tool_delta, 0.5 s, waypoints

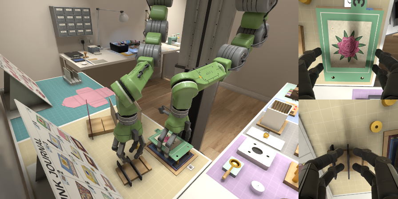R -48 466 415, 2 100 -3, 82 0 57, 17, tips 18 -16 146, 18 17 147, -18 16 146, -18 -17 147. L 119 468 477, -1 100 1, 73 -1 68, 105, tips 18 61 147, 18 -60 147, -18 -60 147, -18 60 147. Base. Camera 518, 2 49 87, 100 -5 0

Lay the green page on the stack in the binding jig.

R501500525500501500499t500501500i500500500m500500500r500500500 L492499511500500500485t500497501i500507501m500507501r500491502 B500500500
